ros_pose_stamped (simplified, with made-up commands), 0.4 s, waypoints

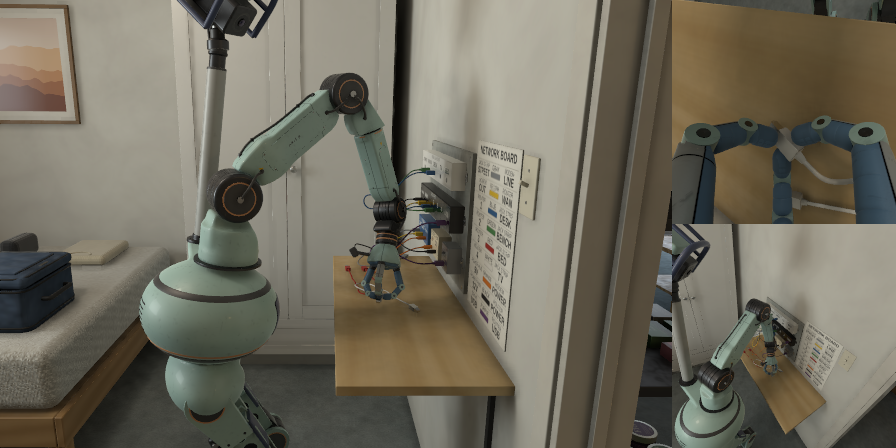R 346 -52 840, -26 -41 -88, 48 73 -48, 15, tips 0 -15 131, 15 8 131, -13 5 130. Base. Camera -144 -1226 1344, 29 93 -23, 96 -30 1
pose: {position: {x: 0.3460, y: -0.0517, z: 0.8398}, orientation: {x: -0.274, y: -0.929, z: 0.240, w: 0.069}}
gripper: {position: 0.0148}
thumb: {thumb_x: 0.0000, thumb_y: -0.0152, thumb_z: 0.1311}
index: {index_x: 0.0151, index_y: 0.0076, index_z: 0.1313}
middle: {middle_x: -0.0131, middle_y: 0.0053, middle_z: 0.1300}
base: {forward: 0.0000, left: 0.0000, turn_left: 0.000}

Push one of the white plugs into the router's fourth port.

pose: {position: {x: 0.3459, y: -0.0517, z: 0.8492}, orientation: {x: -0.275, y: -0.928, z: 0.241, w: 0.070}}
gripper: {position: 0.0003}
thumb: {thumb_x: 0.0000, thumb_y: -0.0055, thumb_z: 0.1242}
index: {index_x: -0.0009, index_y: -0.0004, index_z: 0.1183}
middle: {middle_x: -0.0002, middle_y: 0.0008, middle_z: 0.1211}
base: {forward: 0.0001, left: 0.0000, turn_left: 0.000}
